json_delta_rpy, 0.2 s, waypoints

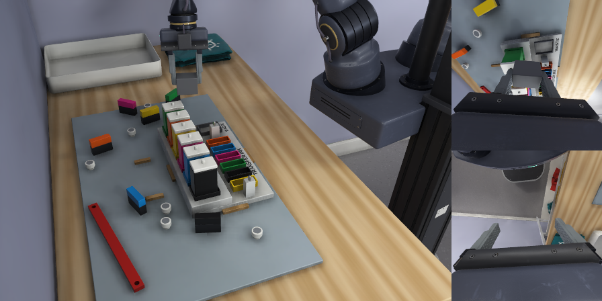R 308 25 382, 0 0 -100, 0 100 0, 110. L 207 572 178, -22 10 -97, -39 -92 0, 51. Base. Camera -651 952 644, 70 -40 -59, -50 -87 0

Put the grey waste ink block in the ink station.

{"right": {"position": {"x": 0.2, "y": 0.0, "z": -0.1}, "rotation": {"roll": 0.1, "pitch": -0.1, "yaw": 0.0}}, "left": {"position": {"x": -15.3, "y": -35.7, "z": -36.7}, "rotation": {"roll": 0.3, "pitch": 0.5, "yaw": 9.5}, "grip": 0.37}, "base": {"forward": 0.1, "left": 0.0, "turn_left": 0.0}}
